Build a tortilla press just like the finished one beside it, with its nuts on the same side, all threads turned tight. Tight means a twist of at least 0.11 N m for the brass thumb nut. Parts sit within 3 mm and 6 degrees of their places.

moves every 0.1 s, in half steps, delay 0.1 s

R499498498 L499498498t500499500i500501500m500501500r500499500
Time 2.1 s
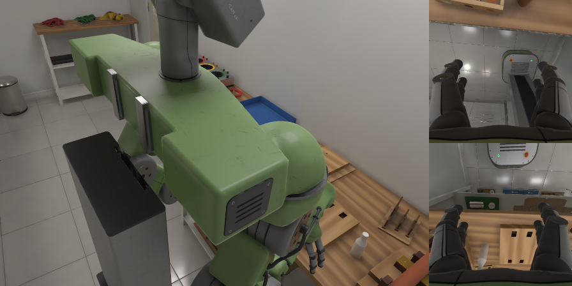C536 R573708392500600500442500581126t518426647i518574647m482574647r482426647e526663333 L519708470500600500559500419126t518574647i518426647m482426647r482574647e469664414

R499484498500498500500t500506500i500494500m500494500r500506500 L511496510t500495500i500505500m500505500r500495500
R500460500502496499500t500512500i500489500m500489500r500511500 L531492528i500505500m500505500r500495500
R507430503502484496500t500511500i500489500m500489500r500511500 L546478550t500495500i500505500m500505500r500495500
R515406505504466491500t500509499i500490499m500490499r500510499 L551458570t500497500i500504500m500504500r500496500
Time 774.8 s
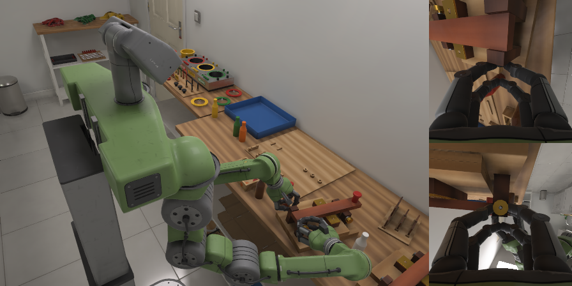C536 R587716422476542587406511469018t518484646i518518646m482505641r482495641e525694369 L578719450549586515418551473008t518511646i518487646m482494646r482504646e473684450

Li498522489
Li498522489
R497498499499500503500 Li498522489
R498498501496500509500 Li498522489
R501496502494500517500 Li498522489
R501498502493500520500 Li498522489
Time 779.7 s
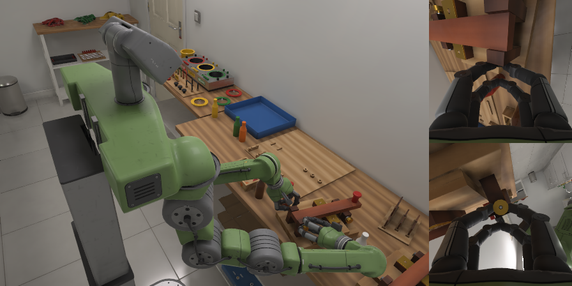C536 R589716423456539581412462471018t519484646i518518646m482505641r482496641e540682371 L578720450548586515418551473007t518509644i518486646m482494645r482503645e473684450

R498498501496500512500i499446455
R497498499497500507500i499446455
Ri499446455
Ri499446455
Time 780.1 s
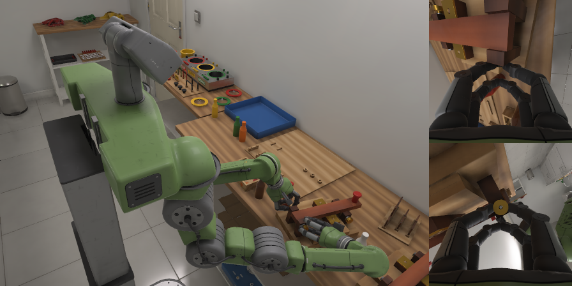C536 R589716423454538580414457472018t519484646i518518646m482505641r482496641e541680371 L578720450548586515418551473007t518509644i518486646m482494645r482503645e473684450

Rt500535479i499450464m500465473r500535473 Lt500472483i499548460m500544463r500457462
Rt500516493i499475489m500483491r500517491 Lt500487494i499525488m500522488r500479488
Rt500499500i500500501m500499500r500501500 Lt500501500i500500501m500501500r500499500
Ri500501500m500501500r500499500 Lt500501500i500499500m500499500r500501500
Rt500499500i500501500 Lt500501499i500499499m500499499r500501499
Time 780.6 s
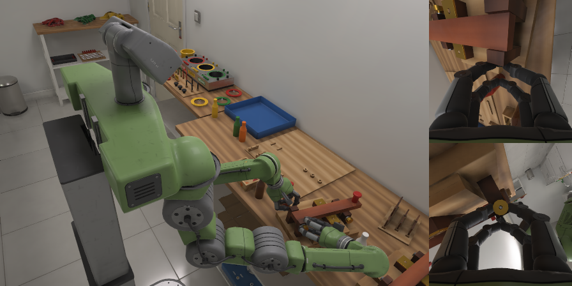C536 R589716423454538580414456472021t518482646i518519647m482506642r482494642e541680371 L578719450549586515418551473010t518511645i518485648m482493646r482504646e473684450

Rt500499499i500501499m500501499r500499499 Lt500501500i500499499m500499499r500501499
Rt500497499i500504499m500504500r500496500 Lt500504500i500497499m500496499r500504499
Rt500494500i500505500m500511503r500488503 Lt500509501i500495499m500491500r500512500
Ri500504500m500513504r500487504 L497498499t500511502i500494500m500491501r500512501
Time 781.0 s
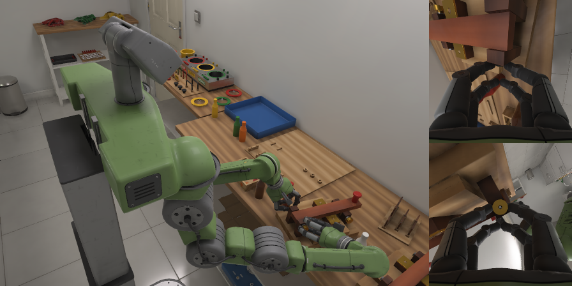C536 R589716422454538580415456472029t518478646i518523646m482511643r482489643e541680371 L578719450549586515418551473018t518516645i518482646m482488645r482509645e473684450

Rt500498500i500501500m500511503r500488503 Lt500510502i500497500m500493501r500510501
Rt500501500m500507502r500493502 Lt500507502m500496501r500505501
Rm500504501r500496501 Lt500498501i500502501
Rm500503501 Lt500487496i500517494m500516494r500484494
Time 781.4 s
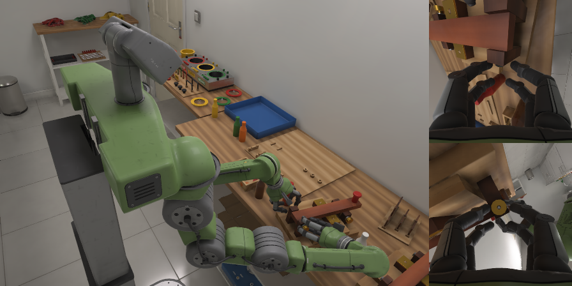C536 R589716422454538580415456472032t518476646i518524647m482522646r482478646e542680371 L578719449549586515418551473031t518526647i518479646m482481646r482519646e473684450

Rr500498500 Lt500471487i500537480m500537479r500464480
Lt500465480i500546468m500544469r500456469
Lt500477488i500530482m500528482r500472483
Lt500490496i500513494m500516491r500483491
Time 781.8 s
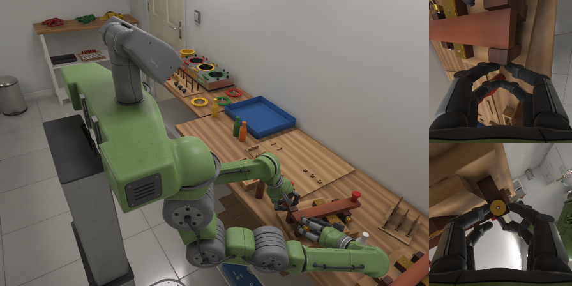C536 R589716423454538580415456472032t518476646i518524647m482524647r482476646e542680371 L578720450549586516418551473000t518508641i518498638m482495641r482505640e473684450

Lt500495499i500504500m500508497r500492497
R502498487 L492490502t500502502i500496503m500500501r500501501
R507498473 L485482509t500508504i500487506m500490504r500510504
R508486467 L477472509t500509503i500486505m500488504r500512504
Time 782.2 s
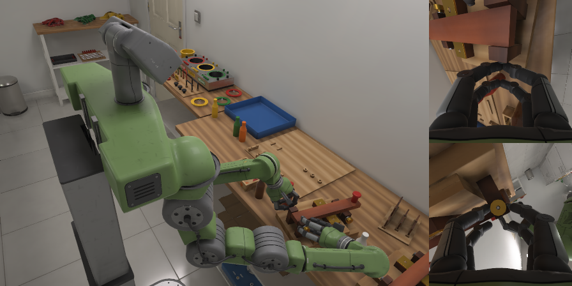C536 R590716420454538580415456472032t518476646i518524647m482524647r482476646e543679370 L577718450549586515418551473001t518511644i518494642m482492643r482508643e472684450

R507474468 L474464504t500509503i500487504m500488504r500512504
R505468474 L475462501m500493502r500507502
R504470479 L478468499
R502480487 L486480499
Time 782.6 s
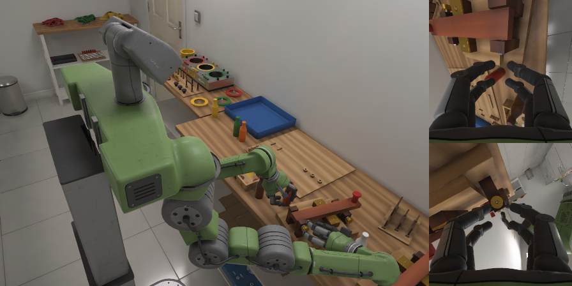C536 R592711414454538580415456472032t518476646i518524647m482524647r482476646e545672367 L573711451549586515419551473022t518519647i518482646m482481647r482519647e469682450

hold
R497498499
L498498501
hold
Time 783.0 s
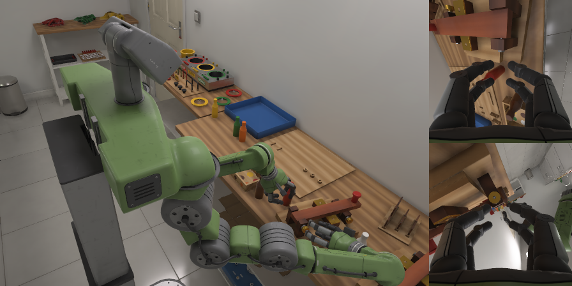C536 R592710413454538580415456472032t518476646i518524647m482524647r482476646e545671367 L572710451549586515418551473023t518520647i518481646m482481647r482519647e469682450

hold
hold
R501480506488504503500t500495500i500505500m500505500r500495500 L493474509
R504464511474510506500t500489500i500510500m500511500r500490500 L486446520501500502500
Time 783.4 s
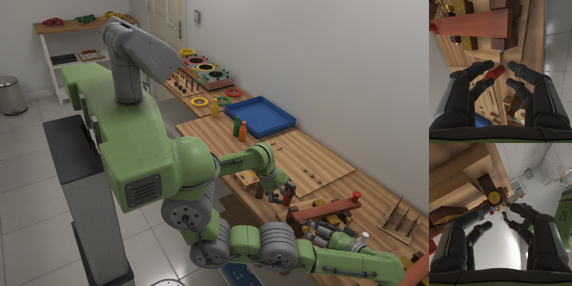C536 R592710413454539580415455473032t518476646i518524647m482524647r482476646e545670368 L572709451549586515418551473023t518520647i518481646m482481647r482519647e469681450

R505464516467512508500t500484500i500515500m500516500r500485500 L470426548504498502500
R504476519465514507500t500483500i500518500m500518500r500482500 L456420578504498502500
R506480518465516507500t500482500i500519500m500519500r500481500 L444424598505496504500
R506482518466516506500t500482500i500519500m500519500r500481500 L439436609506496506500
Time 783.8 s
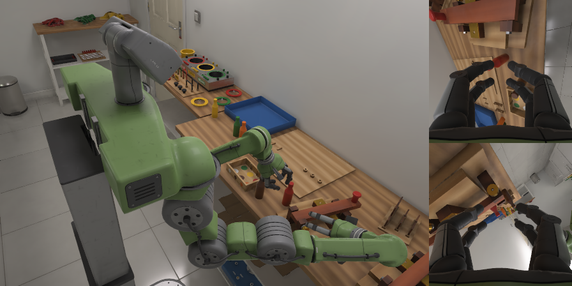C536 R595704416459555573416447493067t518458646i518541647m482541647r482459647e543666371 L565694463548586518418551473023t518520647i518481646m482481647r482519647e467676454

R507484516466516506500t500482500i500519500m500519500r500481500 L436450615506496506500
R509486518466518506500t500483500i500519500m500518500r500482500 L435458618506496506500
R509488518467520503500t500484500i500518499m500518499r500482499 L434464621507494508500
R509490518469522502500i500512499r500488499 L433468622507494508500
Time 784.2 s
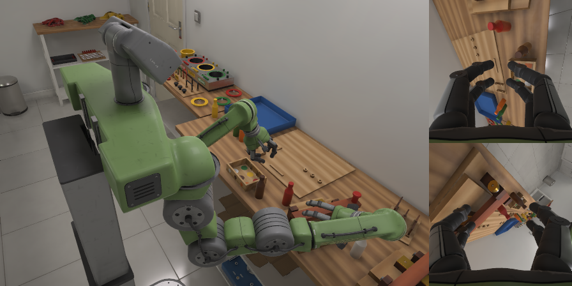C536 R597701420465570562419444518114t518435647i518565647m482564647r482436647e542663375 L552684487543587522417548473023t518520647i518481646m482481647r482519647e463673461

R507490519469522502500t500493500r500493500 L431474623506494506500
R507490519469522502500i500502500m500502500 L431478623506496506500
R507492519469522500500t500499500 L431484623507496508500
R510494520471524499500 L432490620509494507500
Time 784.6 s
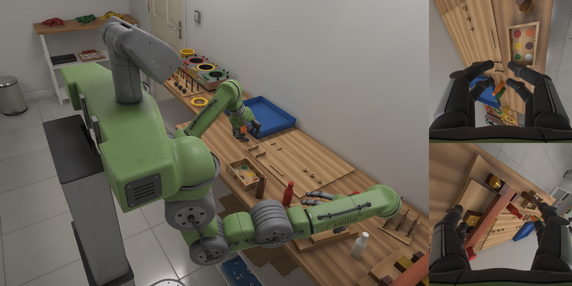C536 R600700424474584547426451546126t518426647i518574646m482574646r482425646e541661380 L536678517538588527415545472023t518520647i518481646m482481647r482519647e461672469

R510494520471524499500 L437500610508494505500
R510494520471526499500 L449508593505496504500
R510496520472526496500 L463514566505496504500
R511498522471526494500 L476518538
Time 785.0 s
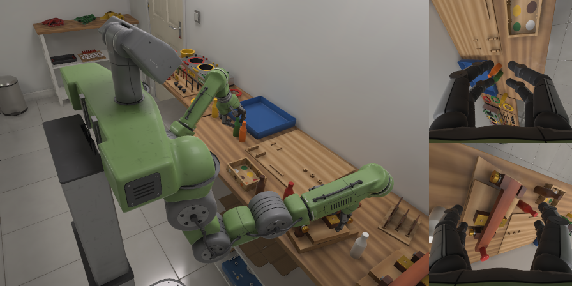C536 R602699427481592534435462566126t518426647i518574646m482574646r482426647e541659386 L526679535535589531415543471023t518520647i518481646m482481647r482519647e459672476

R511498522473526493500 L488512514
R512500523474528492500 L495504503
R513502525476528491500
R515506529476526491500
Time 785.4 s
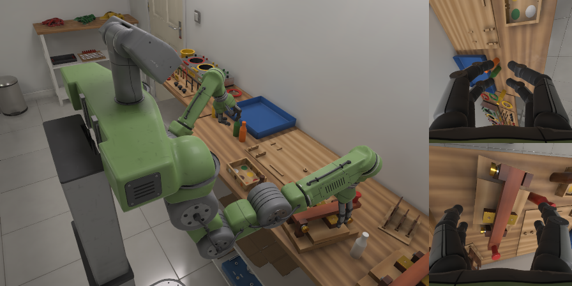C536 R606700432492599515451483586126t518426647i518574646m482574646r482426647e542658393 L523681539534588532415543471023t518520647i518481646m482481647r482519647e459674476

R518512534479524492500
R523518538480522491500
R522526536486516492500
R520532530491510493500
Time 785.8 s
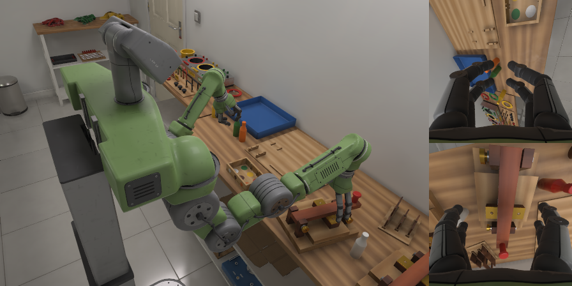C536 R610703439499600502464497593126t518426647i518574646m482574646r482426647e545657402 L524681539534588533415543471023t518520647i518481646m482481647r482519647e459674476

R517538525498506497500
R515542521
R508542514
R503536505
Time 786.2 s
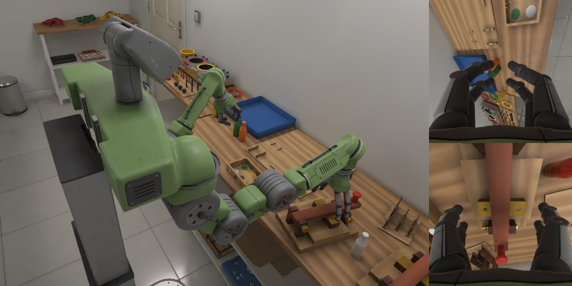C536 R614712444500600500468500595126t518426647i518574646m482574646r482426647e548660406 L524681539534588533415543471023t518520647i518481646m482481647r482519647e459674476

R500520500
hold
hold
hold
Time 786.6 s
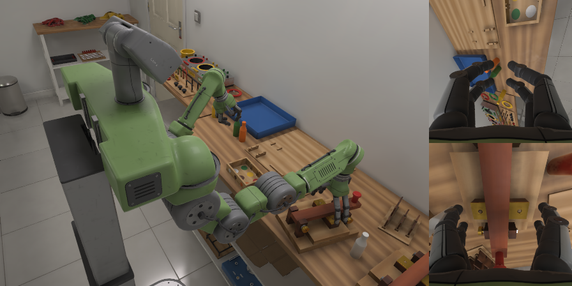C536 R615716445500600500467500595126t518426647i518574646m482574646r482426647e548661406 L524681539534588533415543471023t518520647i518481646m482481647r482519647e459674476

hold
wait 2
L500500496
R498498497
hold
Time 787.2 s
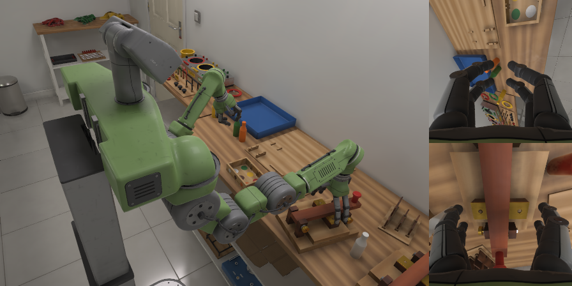C536 R615716445501600500467500594126t518426647i518574646m482574646r482426647e548661405 L524682539534588532415543471023t518520647i518481646m482481647r482519647e459674476

L499498498
hold
R497502499
R499512498
R499522498498502501500
